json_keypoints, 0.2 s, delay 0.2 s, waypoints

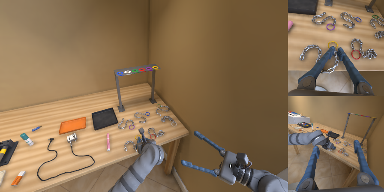R 430 -121 219, 45 88 -12, 86 -39 33, 124. L 560 125 19, 68 35 -64, 46 -89 0, 11. Camera 106 17 702, 79 16 -59, 20 -98 0
{"right": {"points": [376.1, -226.7, 233.7, 368.3, -92.4, 195.2, 492.2, -149.0, 242.2]}, "left": {"points": [478.2, 82.4, 96.0, 566.7, 111.1, 18.6, 552.5, 138.3, 18.6]}}

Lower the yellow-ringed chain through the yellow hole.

{"right": {"points": [376.3, -226.7, 233.6, 368.5, -92.4, 195.2, 492.3, -148.9, 242.1]}, "left": {"points": [469.8, 101.6, 159.6, 556.1, 135.4, 82.7, 546.7, 153.1, 82.6]}}
